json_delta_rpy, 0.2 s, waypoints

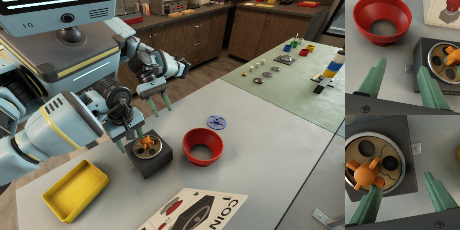R 458 -120 106, 1 1 -100, -27 -96 -1, 62. L 480 41 141, 69 -30 -66, -41 -91 -1, 47. Base. Camera 767 -310 550, -41 59 -69, 84 54 -3

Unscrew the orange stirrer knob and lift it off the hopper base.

{"right": {"position": {"x": 14.8, "y": -21.1, "z": 0.0}, "rotation": {"roll": -0.1, "pitch": 0.2, "yaw": 0.0}}, "left": {"position": {"x": -0.1, "y": -0.3, "z": 0.1}}}
